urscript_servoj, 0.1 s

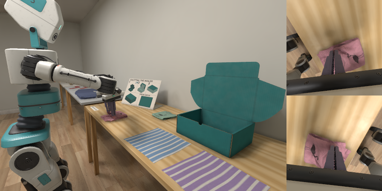R joints 73 23 -84 94 -110 82 148, 473 -36 50, 10 11 -99, -97 -22 -12, 3. L joints 72 29 -84 99 -110 82 148, 472 78 51, 11 -10 -99, 97 -19 12, 4. Torso joints 374. Base. Camera 101 -1043 405, 52 83 -20, 84 -54 0
servoj([1.2665, 0.3951, -1.4734, 1.6470, -1.9122, 1.4320, 2.5868]) # right
rq_move(249) # right
servoj([1.2547, 0.5128, -1.4593, 1.7227, -1.9120, 1.4320, 2.5762]) # left
rq_move(246) # left
set_torso([0.374])
set_base([0.000, 0.000, 0.0000])

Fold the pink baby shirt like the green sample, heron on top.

servoj([1.2906, 0.3869, -1.4557, 1.6282, -1.8879, 1.4535, 2.5707]) # right
rq_move(255) # right
servoj([1.2787, 0.5076, -1.4412, 1.7055, -1.8854, 1.4537, 2.5587]) # left
rq_move(254) # left
